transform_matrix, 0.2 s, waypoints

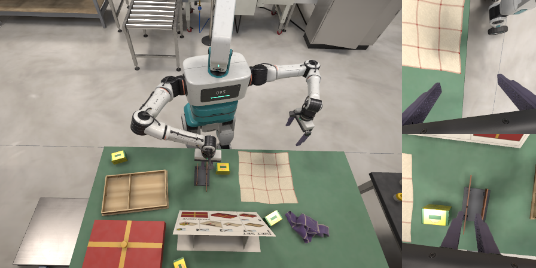R 410 -120 937, 0 0 -100, -26 -97 0, 26. L 320 420 973, 0 0 -100, -100 0 0, 128. Base. Camera 860 -267 2017, -52 13 -84, 21 98 2
right matrix: 0.966 -0.257 0.000 0.410 -0.257 -0.966 -0.004 -0.120 0.001 0.004 -1.000 0.937; gripper: 0.026
left matrix: 0.004 -1.000 0.004 0.320 -1.000 -0.004 0.002 0.420 -0.002 -0.004 -1.000 0.973; gripper: 0.128
base: 0.000 0.000 0.000

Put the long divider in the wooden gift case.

right matrix: 0.959 -0.282 0.005 0.413 -0.282 -0.959 0.002 -0.113 0.004 -0.003 -1.000 0.902
base: 0.000 0.000 0.001
